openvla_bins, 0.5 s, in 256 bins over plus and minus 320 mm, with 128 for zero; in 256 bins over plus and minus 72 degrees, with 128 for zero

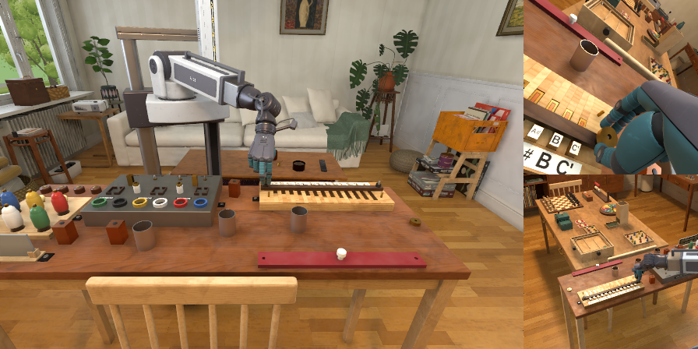R 15 12 793, -1 90 44, -15 44 -89, 19, tips 16 31 122, 24 64 123, 6 66 123, -8 28 67, -17 30 58. Base. Camera 426, 2 -90 -44

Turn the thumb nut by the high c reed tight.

128 128 128 126 223 174 12 127 128 128 128 128 128 128 128 128 128 128 127 128 128 128 128 128 128
